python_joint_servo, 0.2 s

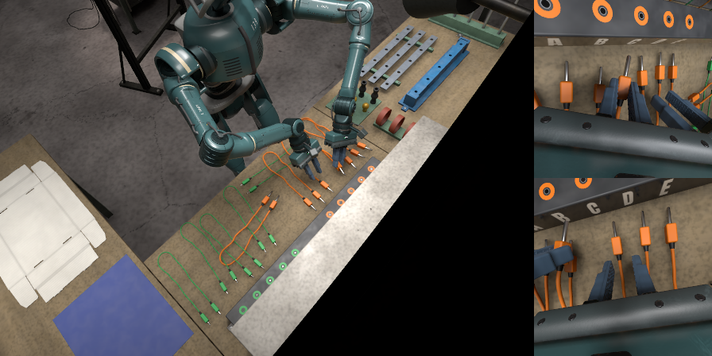R joints 88 22 -116 104 -132 66 -80, 493 -65 60, 50 -1 -86, -2 -100 1, 28. L joints 94 24 -125 91 -102 22 -118, 531 20 66, 33 -48 -81, -33 -86 38, 15. Torso joints 395. Base. Camera 872 -577 1134, -40 31 -86, 72 68 -9
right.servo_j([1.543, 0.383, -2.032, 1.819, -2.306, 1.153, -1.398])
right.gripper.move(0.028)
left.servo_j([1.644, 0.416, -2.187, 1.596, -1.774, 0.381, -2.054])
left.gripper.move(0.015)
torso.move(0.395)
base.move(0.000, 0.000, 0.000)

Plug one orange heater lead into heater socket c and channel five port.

right.servo_j([1.532, 0.352, -2.025, 1.800, -2.303, 1.167, -1.383])
left.servo_j([1.607, 0.463, -2.150, 1.575, -1.578, 0.342, -2.325])
left.gripper.move(0.000)
torso.move(0.396)
